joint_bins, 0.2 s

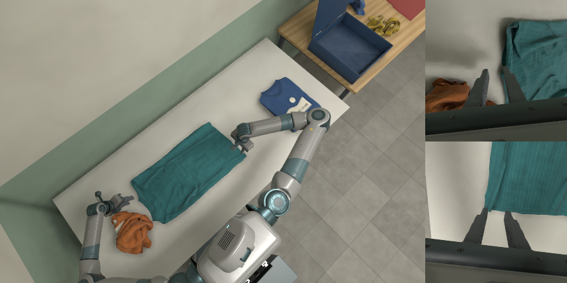R joints 99 79 -119 132 78 -74 -35, 399 -408 962, 0 0 -100, 100 0 0, 37. L joints 60 49 -78 87 95 -63 29, 621 256 859, 1 -45 -89, 0 -89 45, 32. Torso joints 802. Base. Camera 131 36 2425, 26 -23 -94, -67 -74 -1

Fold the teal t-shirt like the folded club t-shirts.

128 128 128 128 128 128 128 73 149 120 118 146 106 104 166 80 128 128 128 128
